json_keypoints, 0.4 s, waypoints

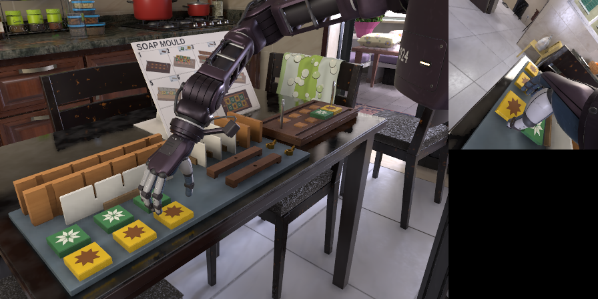R 470 -72 814, 0 0 -100, 65 76 0, 61, tips 13 2 105, 17 76 106, 3 77 105, -11 77 102, -23 77 91. Base. Camera 349 471 1166, 4 -91 -42, -100 -4 -1
{"arm": {"points": [469.6, -71.4, 933.6, 443.4, -102.9, 813.7, 496.1, -40.9, 813.5], "thumb": [12.9, 2.4, 104.6], "index": [17.4, 76.0, 105.6], "middle": [3.1, 76.6, 105.2], "ring": [-10.6, 77.2, 102.0], "little": [-22.7, 77.1, 90.9]}, "base": [0.0, 0.0, 0.000]}

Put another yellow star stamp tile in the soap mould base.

{"arm": {"points": [468.8, -70.9, 920.5, 442.5, -102.5, 800.7, 495.3, -40.3, 800.4], "thumb": [13.0, 2.1, 104.6], "index": [17.4, 76.2, 105.6], "middle": [3.1, 77.1, 105.7], "ring": [-10.5, 77.3, 102.0], "little": [-22.7, 78.1, 90.9]}, "base": [0.1, 0.1, 0.000]}
